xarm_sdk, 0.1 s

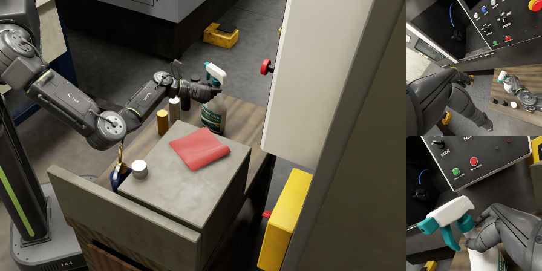R 671 -125 933, 82 44 -37, 49 -87 5, 17, tips 13 18 105, 12 57 105, 5 38 53, -8 36 47, -19 36 43. L 467 -29 1313, 0 0 -100, -100 0 0, 81, tips 13 10 103, 18 -89 104, 3 -90 105, -11 -90 102, -24 -88 86. Camera 276 -1167 1769, 23 68 -69, 95 -30 3
right.set_servo_cartesian([671.4, -124.8, 932.6, 172.0, -68.1, 37.0])
right.set_gripper_position(175)
right.move_thumb(13.3, 18.2, 104.6)
right.move_index(12.4, 56.9, 105.4)
right.move_middle(5.3, 37.8, 52.5)
right.move_ring(-8.3, 35.9, 46.5)
right.move_little(-18.7, 35.8, 42.7)
left.set_servo_cartesian([467.1, -29.1, 1312.6, 179.9, 0.1, -90.0])
left.set_gripper_position(850)
left.move_thumb(12.6, 10.3, 103.3)
left.move_index(17.7, -89.0, 104.3)
left.move_middle(3.3, -89.5, 105.2)
left.move_ring(-10.5, -90.1, 102.1)
left.move_little(-23.7, -87.9, 85.7)

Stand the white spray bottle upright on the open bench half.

right.set_servo_cartesian([664.7, -128.3, 935.2, 172.2, -68.1, 36.8])
right.set_gripper_position(177)
right.move_thumb(14.0, 19.0, 104.5)
right.move_index(13.4, 58.8, 105.4)
right.move_middle(5.3, 37.8, 52.6)
right.move_ring(-8.4, 35.3, 47.1)
right.move_little(-18.4, 35.7, 42.9)
left.set_servo_cartesian([467.0, -29.3, 1312.6, 179.8, 0.1, -90.0])
